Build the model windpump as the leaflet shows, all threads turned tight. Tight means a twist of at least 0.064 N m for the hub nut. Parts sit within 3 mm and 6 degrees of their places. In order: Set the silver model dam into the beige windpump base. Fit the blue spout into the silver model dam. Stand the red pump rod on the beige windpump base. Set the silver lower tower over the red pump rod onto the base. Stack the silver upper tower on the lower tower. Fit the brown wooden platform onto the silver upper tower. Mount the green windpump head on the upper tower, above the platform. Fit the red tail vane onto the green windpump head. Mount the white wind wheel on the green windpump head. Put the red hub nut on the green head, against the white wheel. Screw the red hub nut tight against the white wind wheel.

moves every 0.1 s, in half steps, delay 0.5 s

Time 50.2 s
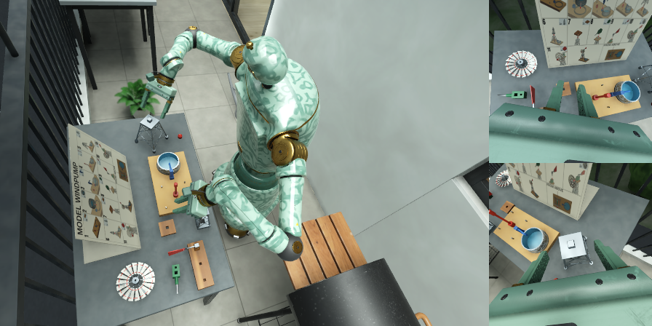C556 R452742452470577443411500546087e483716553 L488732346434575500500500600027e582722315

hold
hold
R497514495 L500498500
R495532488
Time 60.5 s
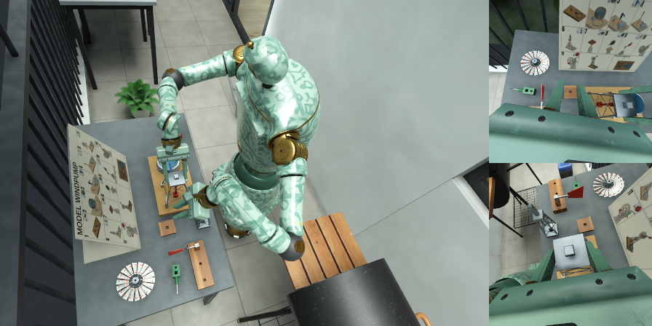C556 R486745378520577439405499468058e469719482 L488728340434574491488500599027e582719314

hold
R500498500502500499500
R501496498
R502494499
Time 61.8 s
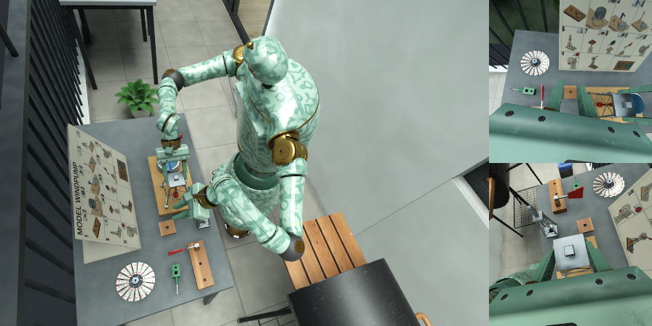C556 R486745377520577440405500468058e469719481 L488729340434574491488500599027e582719314

R502500501
hold
hold
hold
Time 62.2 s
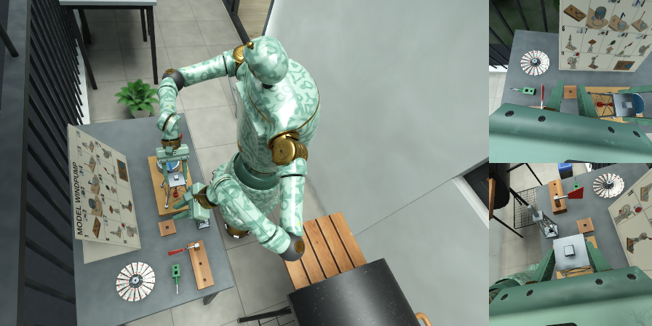C556 R486745377520577439405500468058e469719481 L488729339434575492488500599027e582719314

R499496502
R499496504
R497500503
R499506502
R500508500
R500510500500500500500
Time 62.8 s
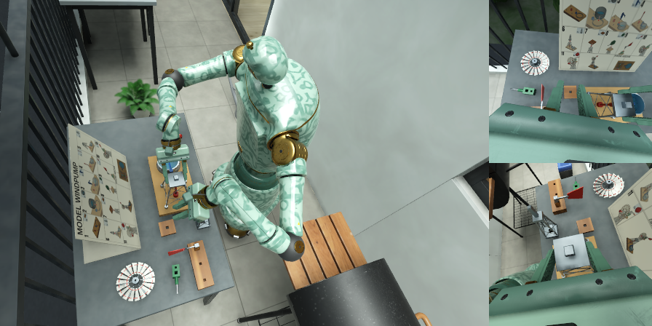C556 R486745377520577439405500468058e469719481 L488729339434574492488500599027e582719314

R502510501
R502510501
R502508501
R499510502
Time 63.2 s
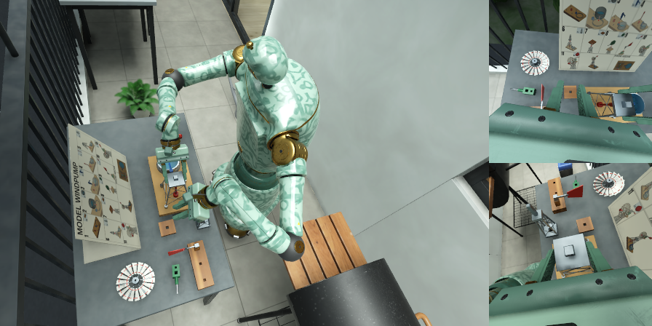C556 R486746377520577440405500468058e469719481 L488729339434574492488500599027e582719314

R500510500
R500498500500500500500
R501498498502500501500
hold
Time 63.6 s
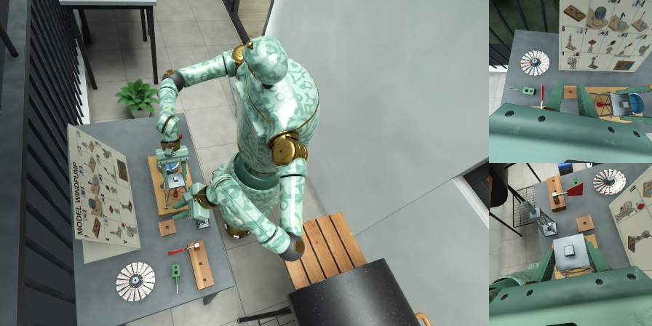C556 R486748377520577440405500468058e469720481 L488729340434574491488500599027e582719314

hold
hold
hold
R500500500500500500513
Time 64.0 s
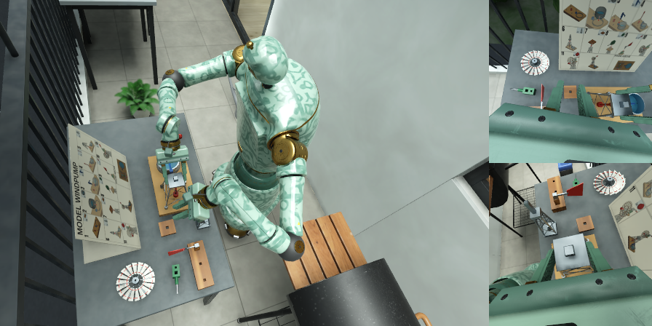C556 R486748378520577439405500468058e469721482 L488729339434575492488500599027e582719314

hold
hold
R502500501
R501498502 L500496500
R498486512 L498476501
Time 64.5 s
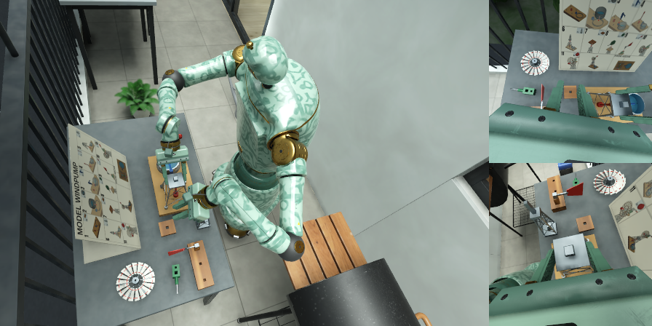C556 R486748377520577440405500468058e469720482 L488729339434574492488500599027e582719314

R494470521 L493452502499500502500
R491462529 L489424503501500504500
R490456533 L485404502500500506500
R491448531 L482396503500498508500
R492440527501500498500 L480398502498498508500
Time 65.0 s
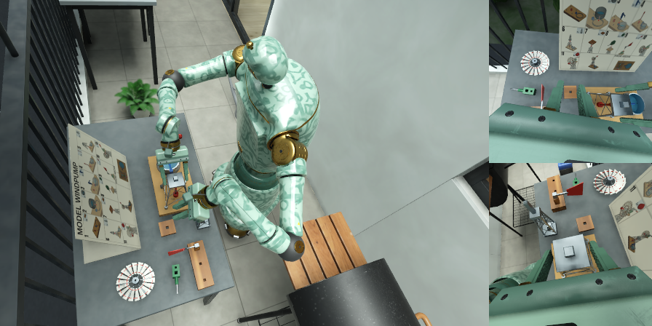C556 R486748377520577440405500468071e469720482 L488728339434574491488500599027e582719314

R496444522 L485416502498500506500
R496454513 L491440502
R498474508 L498468501
L500488500
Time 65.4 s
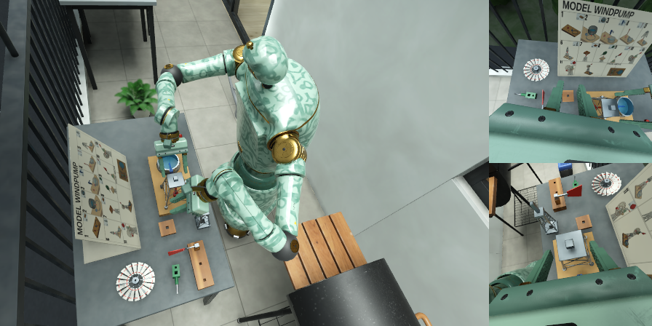C556 R484741383520577440405500468071e467716486 L485713340432573492488500599027e574714313

hold
hold
hold
B499504500
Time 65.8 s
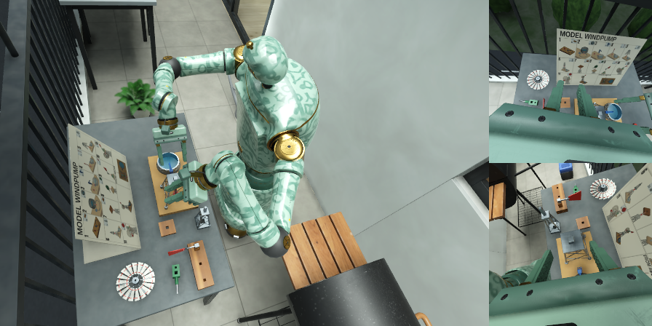C556 R482729388521577440405500468071e465710489 L482696340429570491487500599027e565705313

B496511500
B492519499
R505498497 B489526499
B487533499
B485538499
